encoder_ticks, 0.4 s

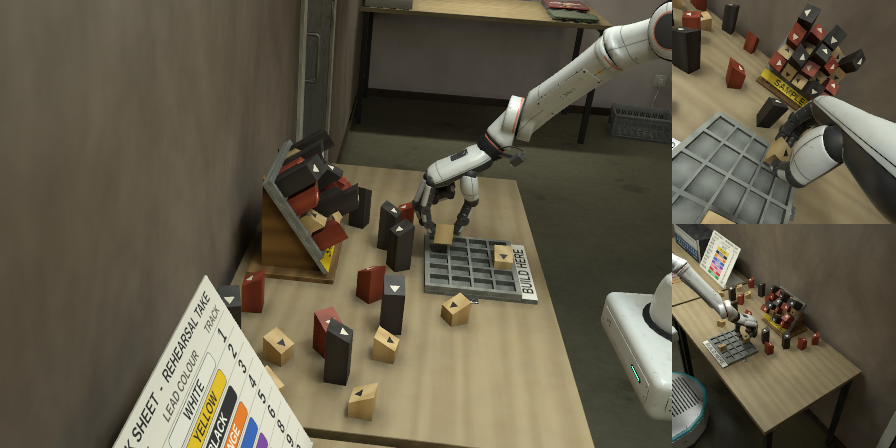R joints 54 19 114 45 42 -107, 477 -365 86, 1 2 -100, 100 -3 1, 33, tips 21 38 176, 34 93 178, 8 93 178, -15 61 80, -31 59 72. Torso joints 508. Base. Camera 698 1163 814, 1 -90 -44, -100 -4 6
2662,2266,3348,2561,2528,835,33,21,38,176,34,93,178,8,93,178,-15,61,80,-31,59,72,508,0,0,2048

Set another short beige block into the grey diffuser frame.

2661,2284,3347,2605,2492,818,19,25,75,164,31,74,173,8,75,171,-15,62,79,-31,59,72,508,0,0,2048
